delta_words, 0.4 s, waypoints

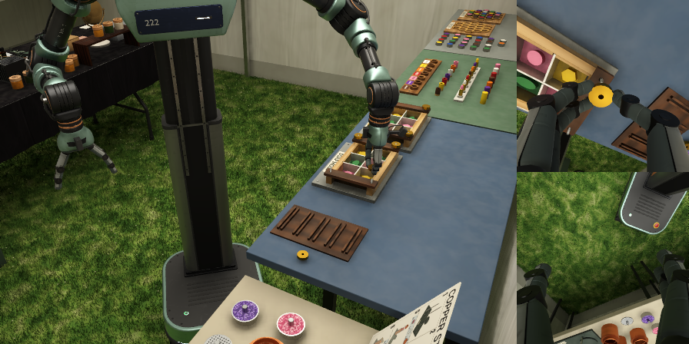R -499 689 1062, 0 100 0, 84 0 55, 126, tips 0 -75 146, 12 74 147, -12 74 147. L 320 764 1179, 0 100 0, -4 0 -100, 20, tips 0 19 145, 12 -18 146, -12 -18 146. Base. Camera 881, -2 55 84, 100 4 0

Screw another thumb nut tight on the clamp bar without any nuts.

R right 0m500500500 L right 1 down 29 ccw 2 close 15t500478490i500518493m500517493 B500500500
